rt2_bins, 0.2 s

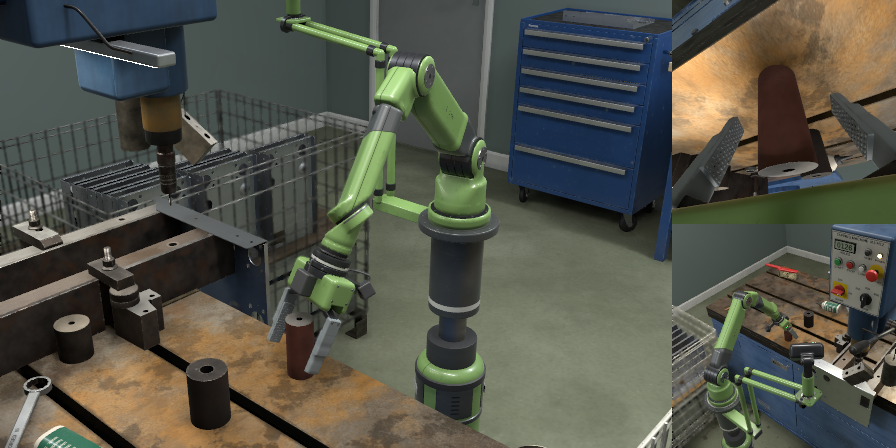R 552 68 48, 46 -10 -88, 22 98 0, 104. Camera 1301 859 736, -67 -63 -40, -68 73 -1

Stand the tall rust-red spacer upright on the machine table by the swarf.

0 129 128 126 128 128 128 0
